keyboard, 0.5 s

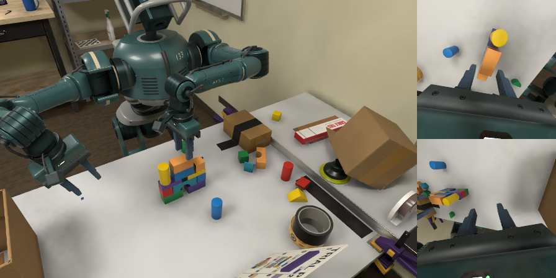R -295 508 466, 25 95 21, -71 32 -63, 46. L -73 559 639, 0 100 -2, -61 2 79, 46. Base. Camera 744, 0 63 78, 100 0 0

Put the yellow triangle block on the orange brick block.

L> d84 r2 s9 k5 q38 l1
